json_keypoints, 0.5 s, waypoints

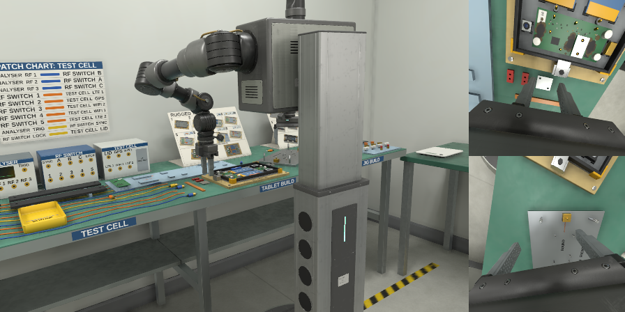R 468 -299 116, 0 0 -100, 76 65 0, 110. L 427 161 49, 0 0 -100, -100 -7 0, 43. Base. Camera -914 798 434, 85 -49 -21, -50 -86 -4
{"right": {"points": [467.2, -299.3, 236.1, 418.2, -341.5, 115.9, 517.0, -257.1, 116.2]}, "left": {"points": [427.0, 161.5, 169.3, 395.6, 158.9, 49.3, 458.8, 163.1, 49.4]}, "base": [0.0, 0.0, 0.000]}

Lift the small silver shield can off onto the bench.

{"right": {"points": [467.2, -299.9, 235.9, 418.1, -342.0, 115.7, 517.0, -257.6, 116.1]}, "left": {"points": [394.2, 84.3, 179.5, 370.4, 82.7, 59.5, 417.6, 85.8, 59.4]}, "base": [0.0, 0.0, 0.001]}
